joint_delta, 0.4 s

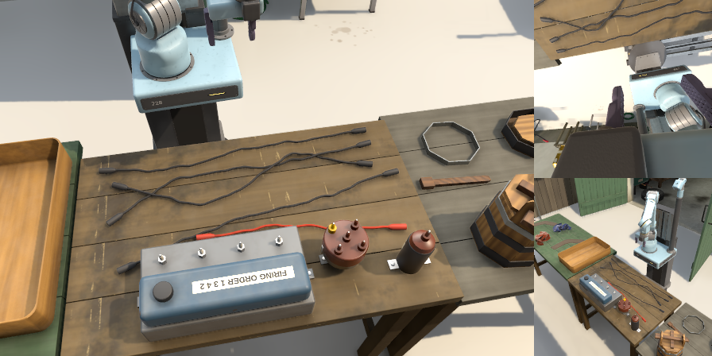R joints -37 6 -7 103 -24 85 5, 402 201 383, 0 0 -100, 0 -100 0, 72. Torso joints 529. Base. Camera 1141 76 923, -56 13 -82, 21 98 0

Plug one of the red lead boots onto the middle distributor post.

R501501500499500500499500 B501520606
